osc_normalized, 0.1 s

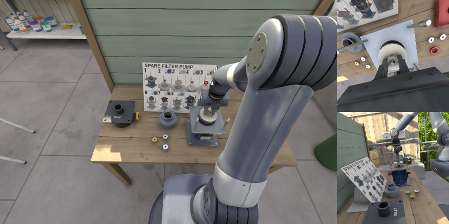R 450 -22 207, 0 1 -100, 2 -100 -1, 29. Base. Camera 14 156 799, 59 2 -81, 4 -100 0

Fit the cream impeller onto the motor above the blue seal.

[-0.002, 0.000, -0.007, 0.000, 0.000, 0.000, 1.00, 0.000, 0.000, 0.000]
